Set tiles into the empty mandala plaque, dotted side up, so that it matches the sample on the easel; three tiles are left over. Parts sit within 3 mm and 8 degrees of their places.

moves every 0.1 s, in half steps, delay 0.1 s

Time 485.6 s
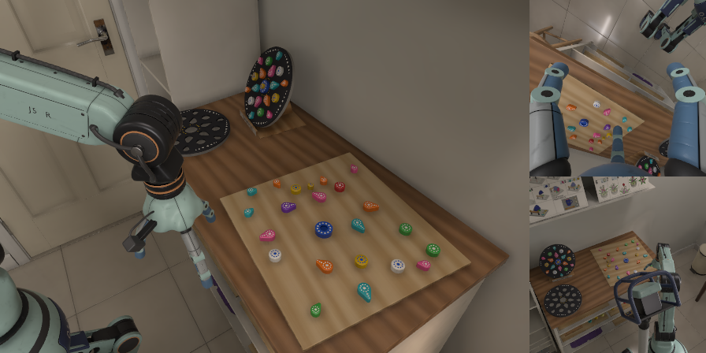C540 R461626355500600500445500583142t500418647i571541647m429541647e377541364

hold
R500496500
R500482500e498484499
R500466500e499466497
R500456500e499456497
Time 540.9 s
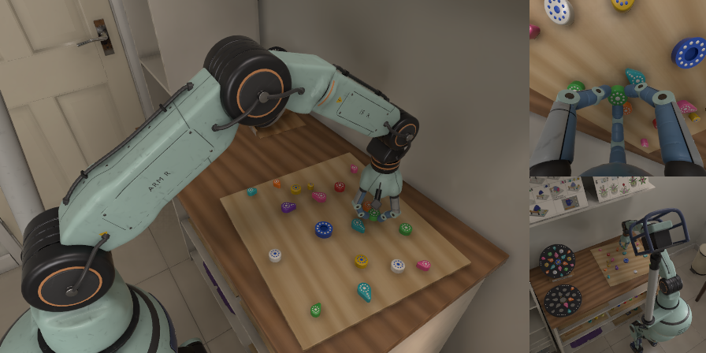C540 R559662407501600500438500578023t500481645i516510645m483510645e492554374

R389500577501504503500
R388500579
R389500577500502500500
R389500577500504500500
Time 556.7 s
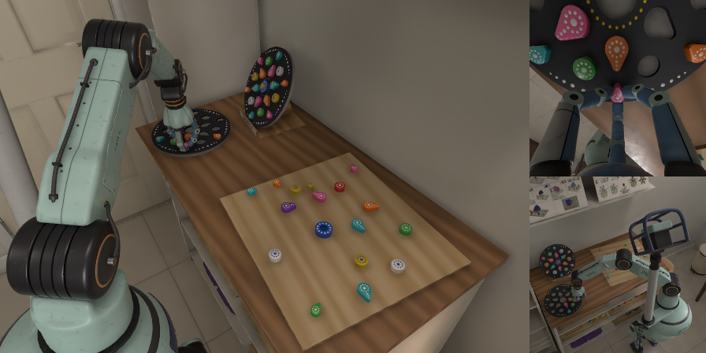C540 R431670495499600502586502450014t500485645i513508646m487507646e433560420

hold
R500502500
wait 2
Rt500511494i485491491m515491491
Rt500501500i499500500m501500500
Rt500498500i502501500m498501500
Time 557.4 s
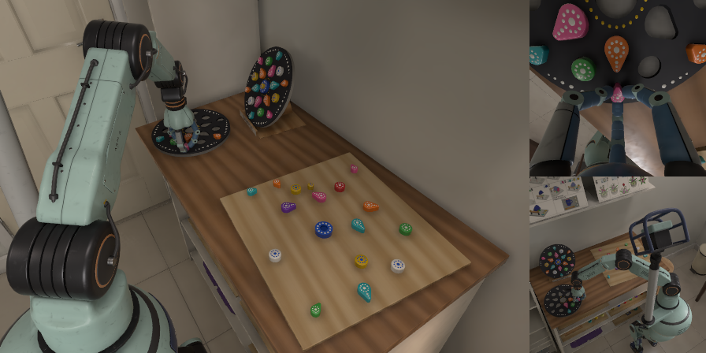C540 R431670495499600502586502450015t500484645i513508646m487507646e433560420

Rt500496500i503502500m496502500
Ri503502500
Rm497502500
hold
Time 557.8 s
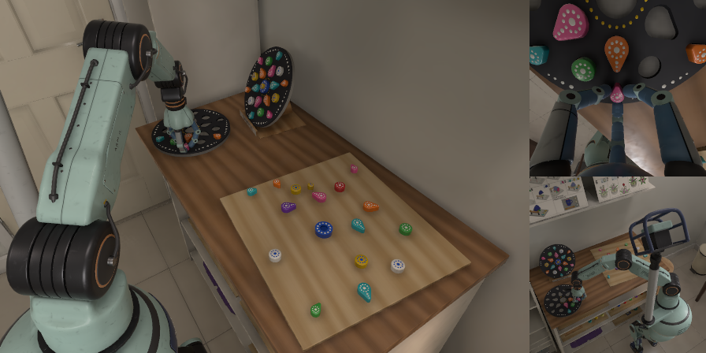C540 R431670495499600502586502450021t500480646i516509646m485509645e433560420

Ri503502501m497502501
R500496500
R500486500
R503474499t500494500i507504500m493504500
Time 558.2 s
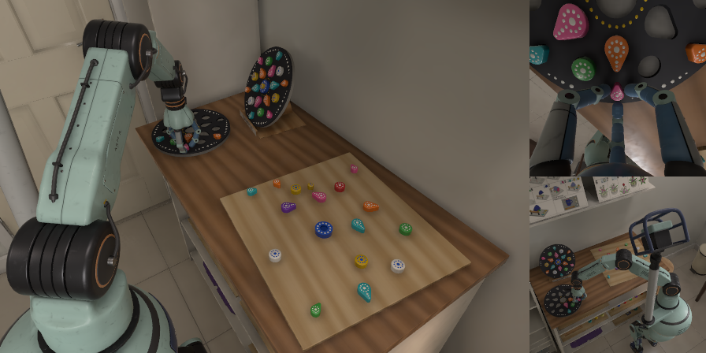C540 R431669495499600502586501450026t500479646i518510646m482510646e433560419

R507466495m494503500
R525468484t500494500i505503500
R552478470500502500500t500497501m498501501
R578488452
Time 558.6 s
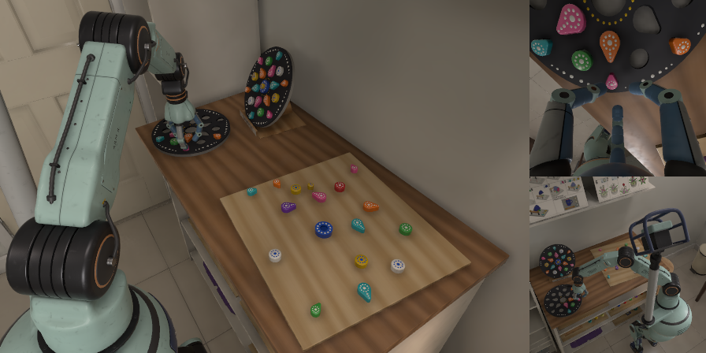C540 R435663492499600502586502449038t500473646i524513646m476513646e434556417

R599494439498502499500
R610498431498504499500
R615500427498504499500
R615500427498504499500
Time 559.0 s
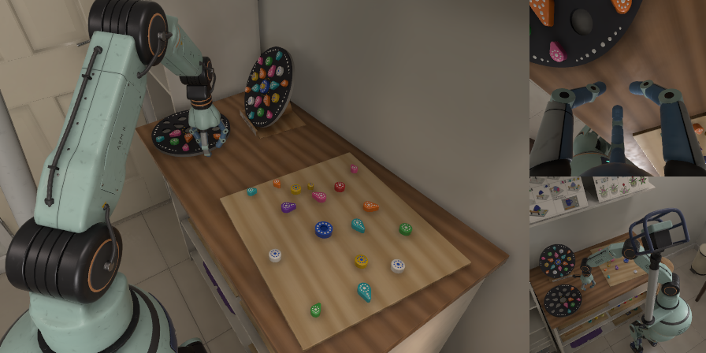C540 R460662477500600502585501447039t500472647i524514646m476514647e447547407

R612500428498504499500
R612500428498504499500
R615500427498504499500
R616500430500504500500
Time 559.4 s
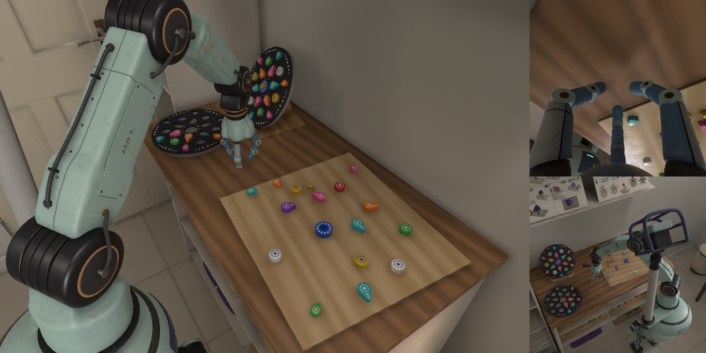C540 R485662461500600502583501445039t500472647i524514646m476514647e458543398

R617500428498504499500
R615500427498504499500
R614500429498504499500
R615500427498504499500
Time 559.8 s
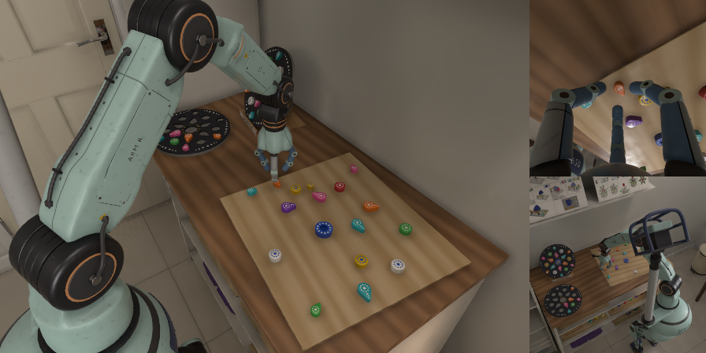C540 R510662445499600501581501442039t500472647i524514646m476514647e469544391

R617500428498504499500
R615500427498504499500
R614500429499504497500
R614500429499504497500
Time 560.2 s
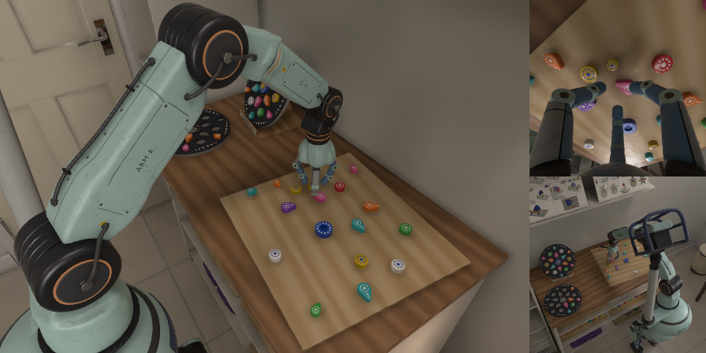C540 R535662430499600501580501440039t500472647i524514646m476514647e480548384

R617502428498504499500
R616500430498504499500
R617500428499504497500
R611500430499504497500
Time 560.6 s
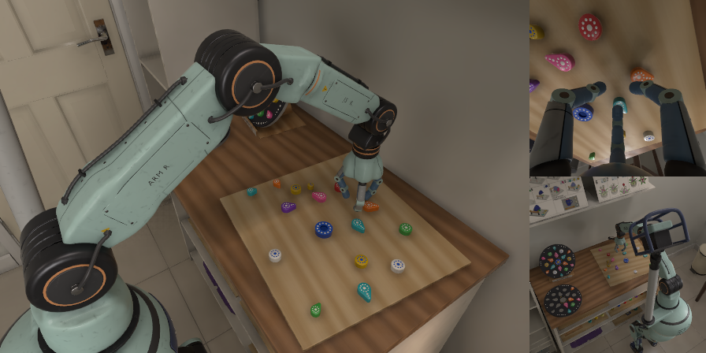C540 R560662414500600500578501437039t500472647i524514646m476514647e493558377

R606502434498504499500
R589506445
R564514460501502498500
R539516476
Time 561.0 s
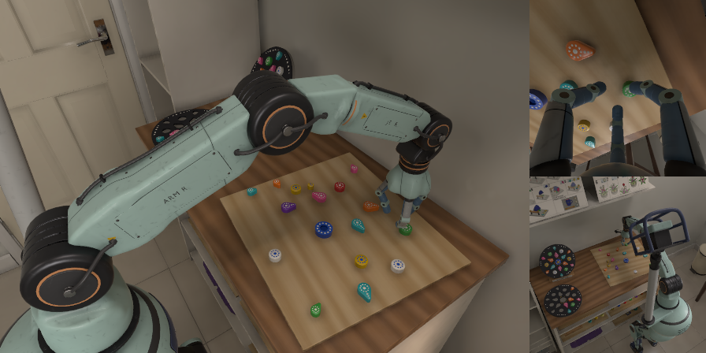C540 R579663402499600500576501436039t500472647i524514646m476514647e503571372

R515516490
R504512498
hold
hold
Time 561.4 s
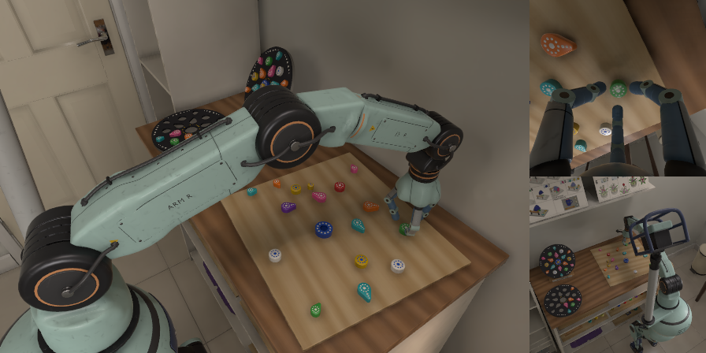C540 R581666400500600500576500435039t500472647i524514646m476514647e504574371

hold
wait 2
R502508501
R503516499
R503520499
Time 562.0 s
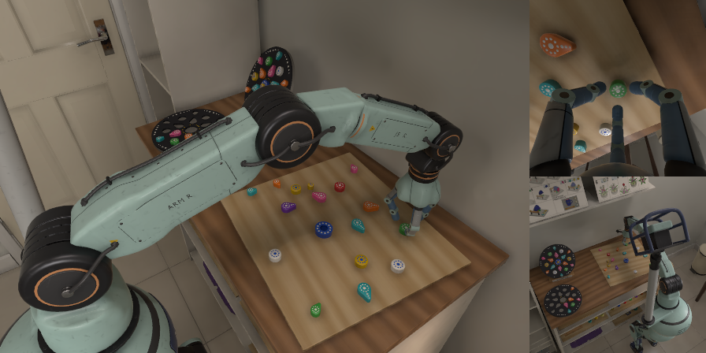C540 R582666400500600500576500435039t500472647i524514646m476514647e504574371

R500516500
R500512500
R500508500
hold
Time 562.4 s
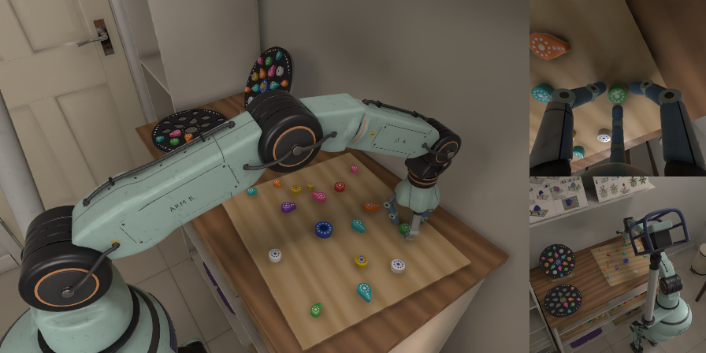C540 R582670400500600500576500435039t500472647i524514646m476514647e505576372

hold
Rt500505500i496498500m505497500
hold
R500502500t500505500m505497500
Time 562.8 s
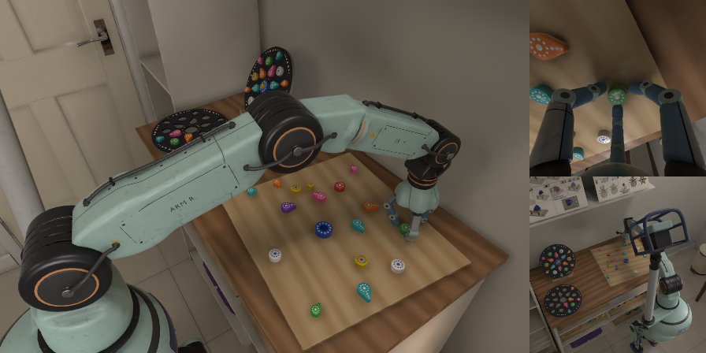C540 R582670400500600500576500435035t500474647i523513646m478513647e505577372

Rt500505500i496498500m504498500
Ri496498500
Rt500505498i494497498m507496497
Rt500513494i485491492m517490491
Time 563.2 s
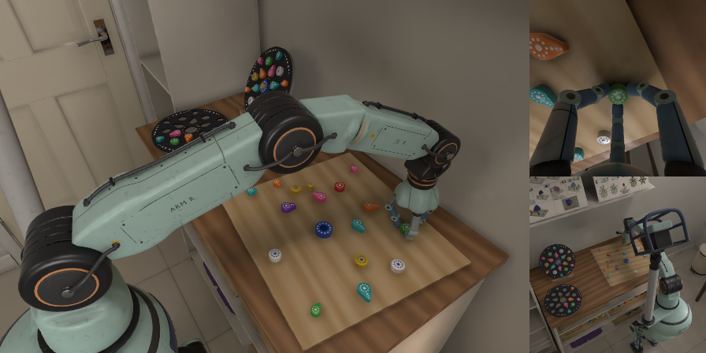C540 R582670400500600500576500435027t500479647i519511647m481511647e505577372

Rt500517491i480488488m522487486
Rt500514493i482490490m519489489
Ri483490491m518490490
hold
Ri482490490m519489489
hold
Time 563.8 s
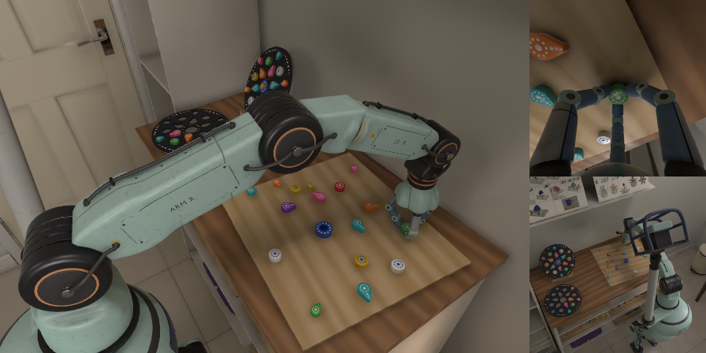C540 R582670400500600500576500435024t500481646i518511646m483510646e505577372

Rt500515493i481489489
Rm520489489
Rt500516492i480488488m521488487
hold
R500498500i479488488
R500496500t500517491i478488487m522487486
R500494500i478487487m523487486
R500494500t500518491i477487486
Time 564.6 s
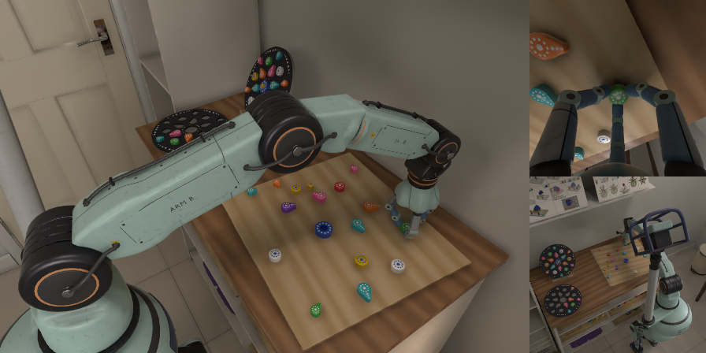C540 R582670400500600500576500435023t500481646i518511646m483509646e505576372

R500490500i476486485m524486484
R500484500t500519490m525486484
R496476502
R487466511
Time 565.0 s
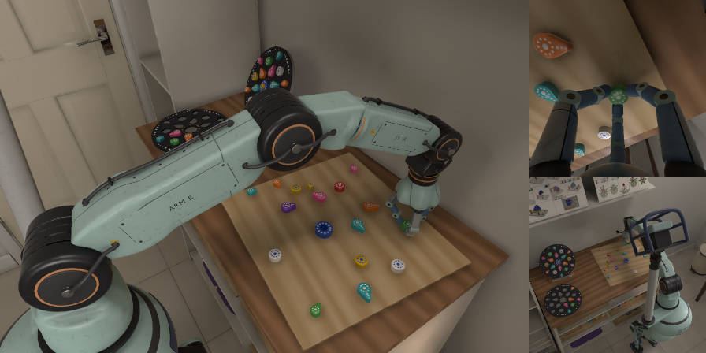C540 R582667400500600500576500435023t500481646i518511646m483510646e505575371

R473456524
R449456545
R426462566
R411478580
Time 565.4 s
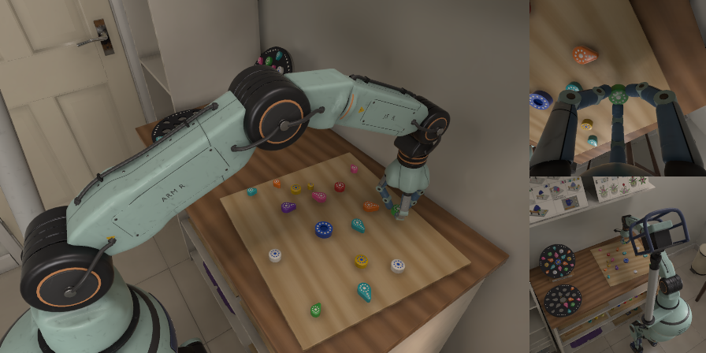C540 R571658410501600501576500435023t500481646i518511646m483510646e497563375

R406490585
R402496587
R400500588
R399500590
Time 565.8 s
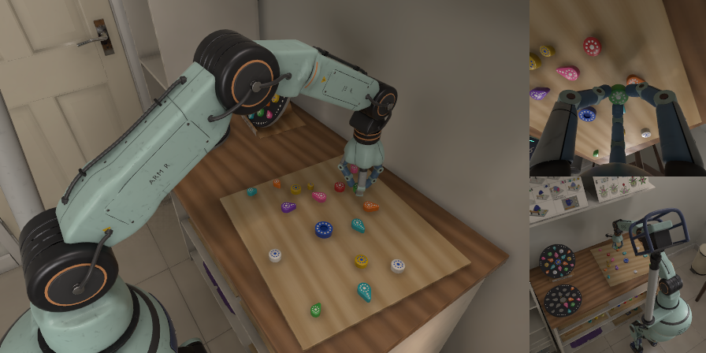C540 R550656428501600500576500435023t500481646i518511646m483510646e486554383

R402500587
R401500589
R401500589
R401498589
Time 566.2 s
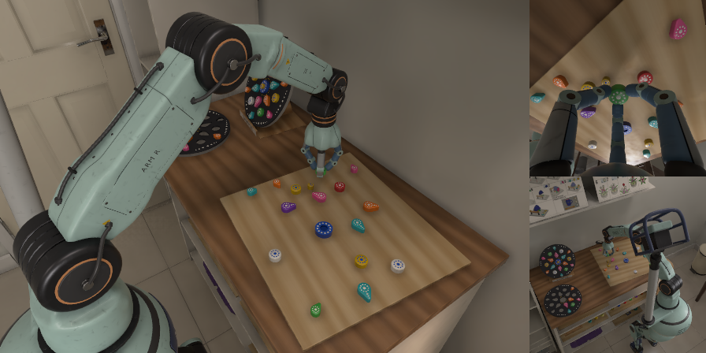C540 R529656448501600500576500435023t500481646i518511646m483510646e476551392

R400500588
R403500585
R402500587
R404500588
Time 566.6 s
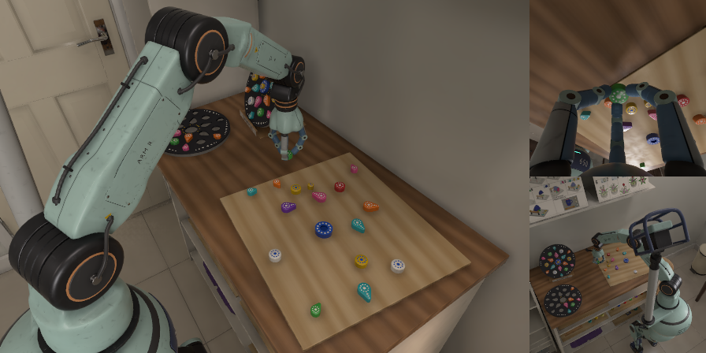C540 R507656467501600500576500435023t500481645i518511646m483508646e467552401

R401500589
R400500591t500518491i475485484m525489485
R403502585
R402500587
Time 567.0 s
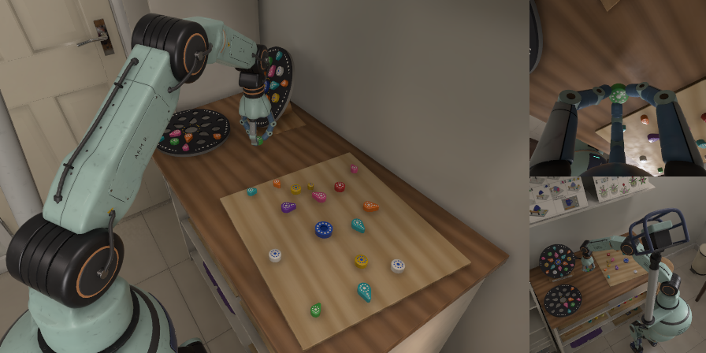C540 R488656484500600500576500435023t500481646i518511646m483508646e460556409

R405500586
R419500574
R435500557
R458500538
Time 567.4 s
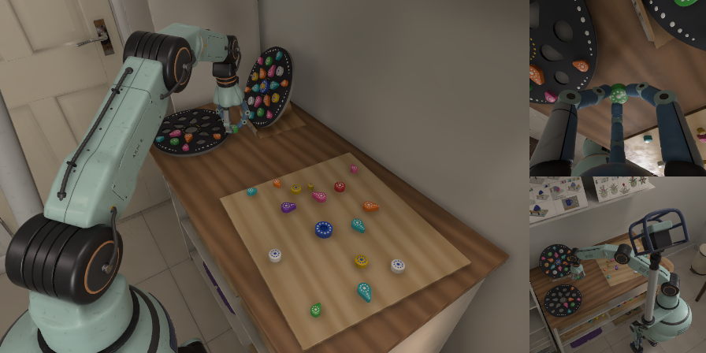C540 R467656502500600500576500435023t500481646i518511646m483508646e448569421

R480502519
R493500505i476485484m525490485
R499498502
hold
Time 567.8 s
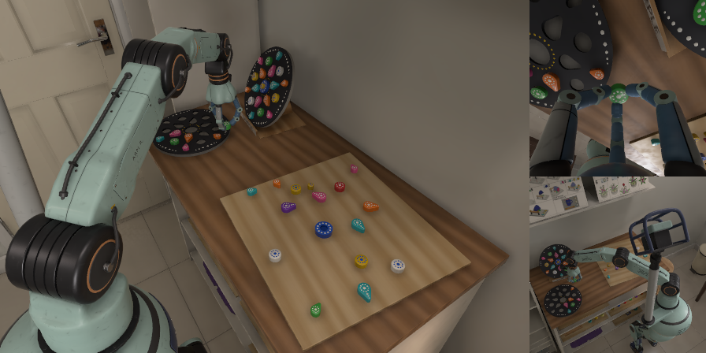C540 R465656504500600500576500435023t500481646i519511646m483508646e447571422

hold
Ri474485483m526490485
B501502500
B501508500
B500514500
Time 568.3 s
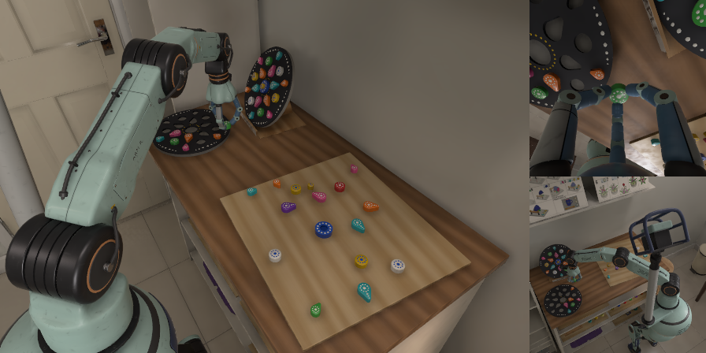C540 R465656505500600501576500435023t500481646i519510646m484509646e447571422

B499520500
B500525500
B500529500
B500532500
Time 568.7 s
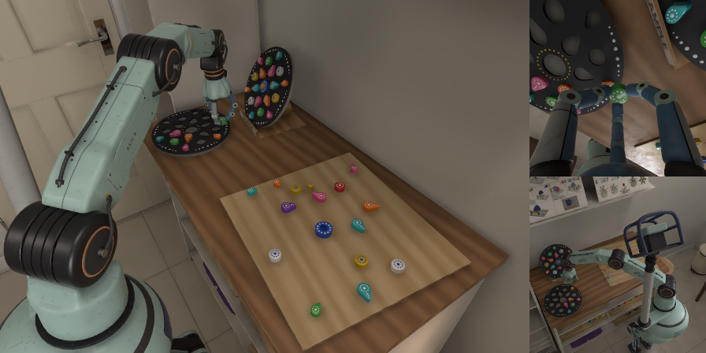C540 R459656514500600501576500435023t500481646i519510646m484509646e441571432

B500534500
B500535500
B500536500
B500535500
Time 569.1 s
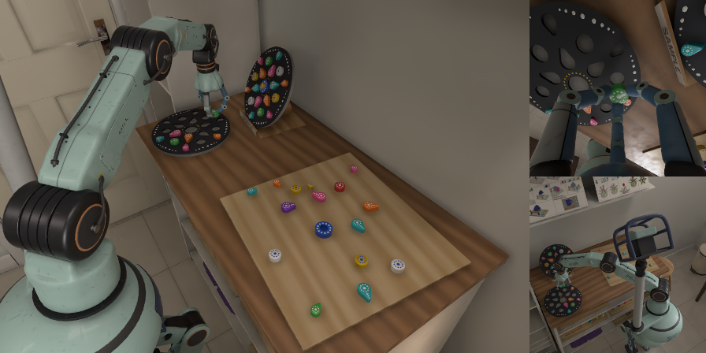C540 R452656526500600501576500435023t500481646i519510646m484509646e435571442

B500533501
R501500498 B500531501
B500527500
B500522500
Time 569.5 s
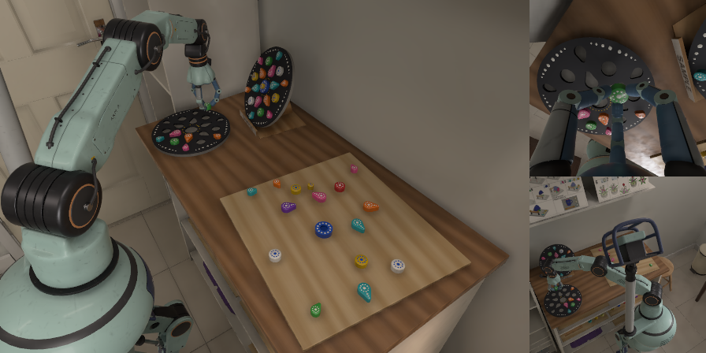C540 R444657539500600500576500436023t500481646i519510646m484509646e426571456

Rm526491485 B500517500
B500512500
hold
hold
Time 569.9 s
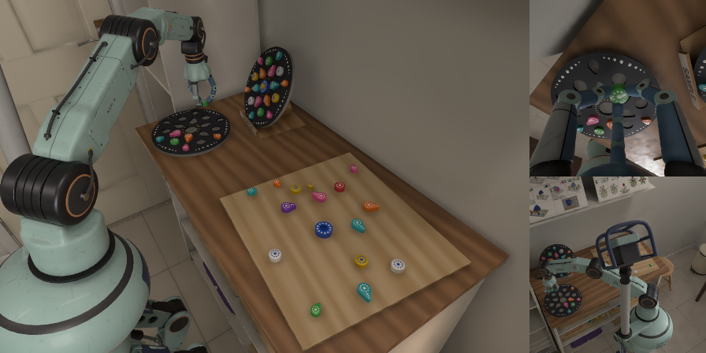C540 R441657544500600500576500436023t500481645i519510646m484509646e423571461

hold
Rt501514493i478487486m522493488
Rt501511495i481489489m518495491
hold
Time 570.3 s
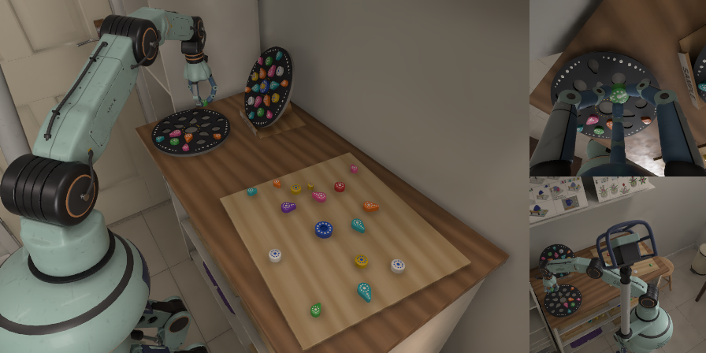C540 R441656543500600501576500436023t500481645i520510646m484510646e423571461

Rt501512495i479489488m518494491
Ri478489488
hold
hold
R500514500
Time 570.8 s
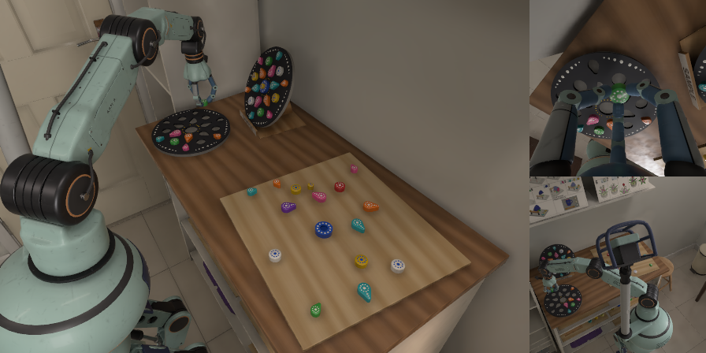C540 R441656543500600500576500436024t500481646i520511646m484510646e423571461

R501528498
R504534498t501511495i479490488m517494492
R504534498
R501528498
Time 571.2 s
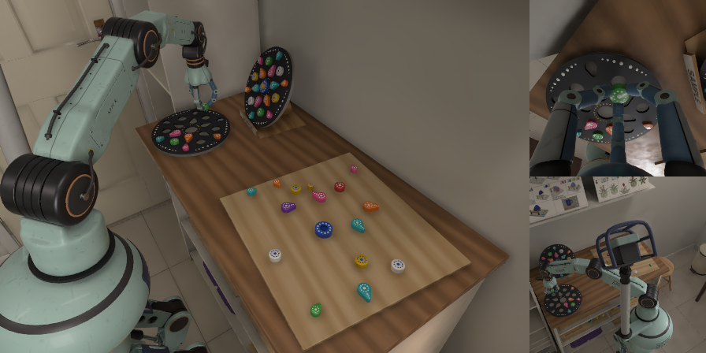C540 R442662543500600500576500436024t500481646i520511646m484510646e424573462

R500520500
R500510500t501510495m516494492
hold
hold
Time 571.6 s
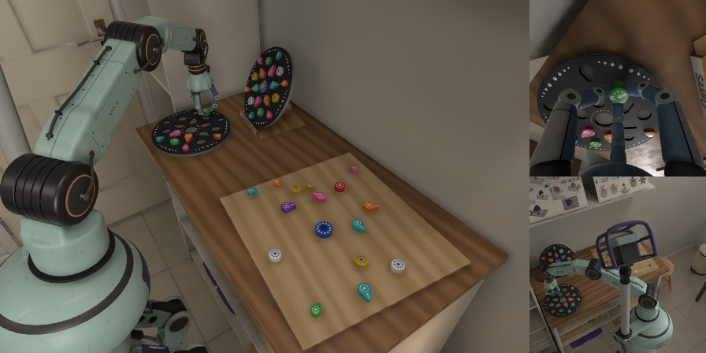C540 R442666543500600500576500436024t500481646i519511646m484510646e424574462

hold
Rt501512495i477489487m518494491
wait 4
R497500501t501511495
Rt501510496i478489488m517494492
hold
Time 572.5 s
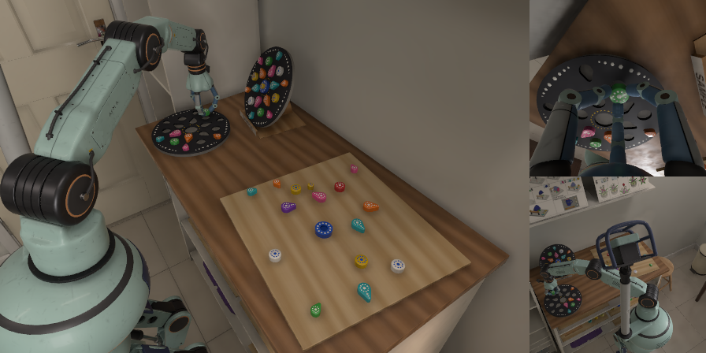C540 R441666543500600501576500436024t500481646i519511646m484510646e424574462

hold
R498506499t501510495m516495492
R497510498t501509496m516495493
R497512498499500502500t501509496i479490489m515495493
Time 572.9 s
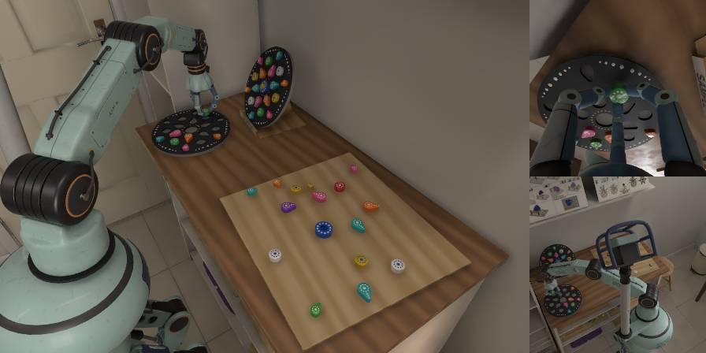C540 R441666543500600501576500436024t500481646i519511646m484510646e424574462

R498512499t501509496
R501512498t501509496i479490488
R500508500t501509496
R500506500
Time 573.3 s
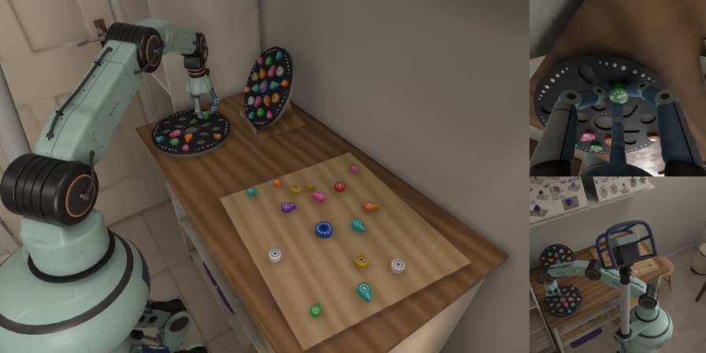C540 R441669543499600500576501436024t500481646i519511645m484510646e424576463

R500506500
R500506500t501511495i477488487m519494491
Rt501513494i475487485m521492489
Rt501509496i478489488m517495493
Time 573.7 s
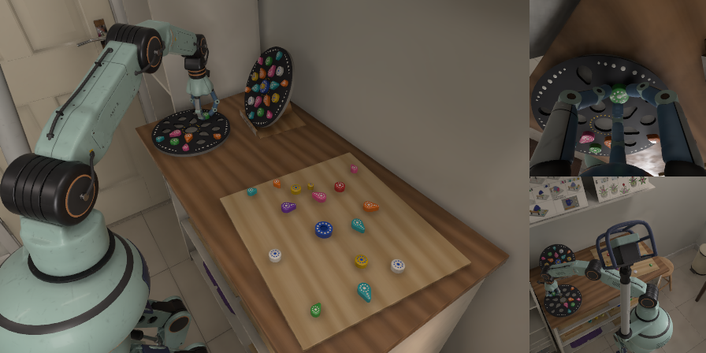C540 R441670543499600500576501436024t500481646i519511645m483510646e424576463

Rt501509496i479489488
Rt501507497i484492492m512496495
Rt500502499i494497498m504499498
Rt500499500i501500500m499500500
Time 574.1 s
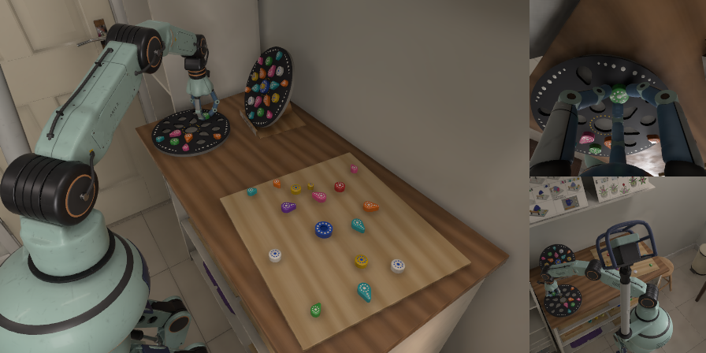C540 R441670543499600500576500436024t500481646i519511645m483510646e424576463

Rt500497500i502501500m497502500
Rt500495500i504502500m496502500
Rt500493500i505503500m494504500
Rm494504500
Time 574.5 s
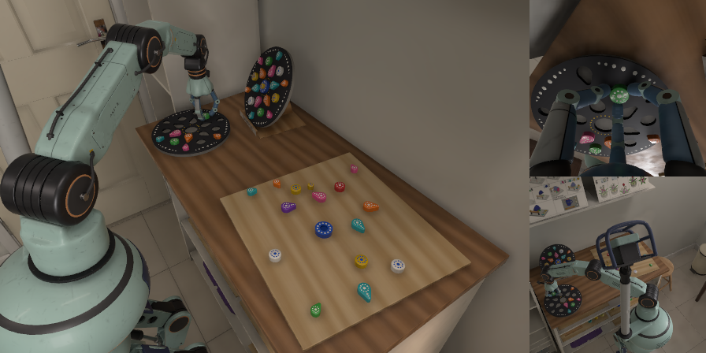C540 R441670543499600500576501436032t500477646i522513646m480511646e424576463

Ri501500500m495503500
Rm496502500
R500490500m499500500
R500480500t500499500i501500500m499500500
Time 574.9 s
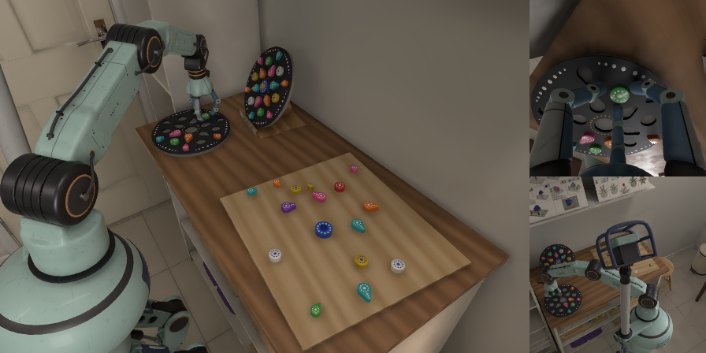C540 R441670543499600500576500436041t500473646i524514646m475515646e424576463

R502472497t500505499i494496498m508496498
R507468488500502500500t500500501i499500501m502499501
R520470465500504500500t500508497i490494496m510494496
R534482441500506500500t500498501i502501501m498501501
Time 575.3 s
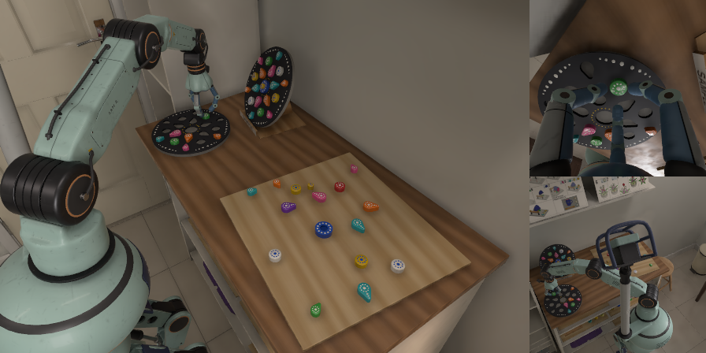C540 R441664542499600500576501435034t500475646i522512645m478513646e424572461

R550492416500508500500
R561498397500510500500
R564498387498512499500
R565498385497512501500
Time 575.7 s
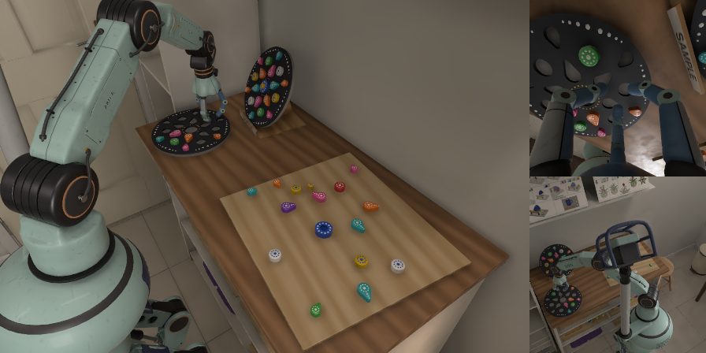C540 R453662522500600501571501430037t500473647i523513646m477513646e432553448

R565500385497512501500
R567502386498512499500
R566500388498512499500
R566500388500512500500
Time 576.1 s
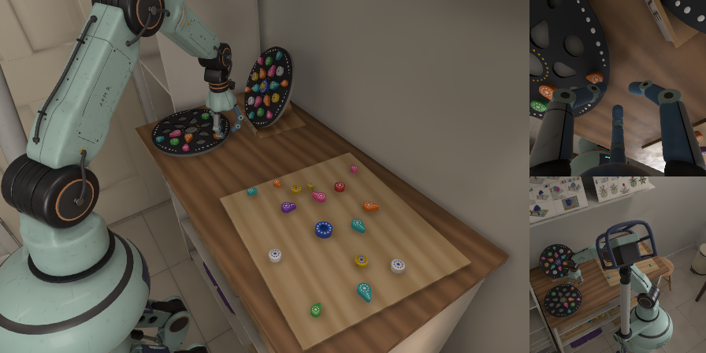C540 R466662500500600501566501425038t500473647i523513646m477513646e437545438

R565500385500510500500
R564500387497510501500
R565500390497512501500
R566500388498512499500
